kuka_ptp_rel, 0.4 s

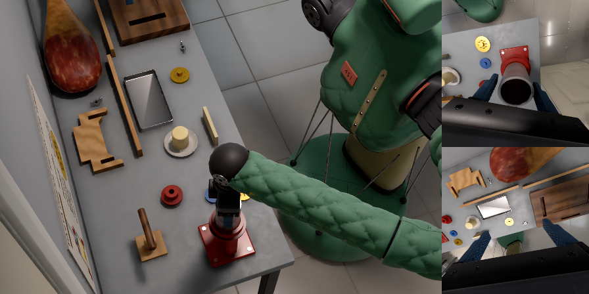R joints -5 122 25 107 -55 96 -133, 595 -496 345, 0 0 -100, -34 -94 0, 110. L joints 124 40 -107 108 115 -88 27, 700 131 206, 0 0 -100, 60 80 0, 71. Torso joints 501. Camera 1048 578 1439, -30 -41 -86, -82 57 1

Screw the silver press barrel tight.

R: PTP_REL {A1 0.01, A2 0.09, A3 0.07, A4 -0.12, A5 0.09, A6 0.09, A7 -0.05}
L: PTP_REL {A1 5.06, A2 -1.50, A3 -6.54, A4 -0.10, A5 3.19, A6 3.95, A7 44.72}
SET_torso({t1 -1.6})
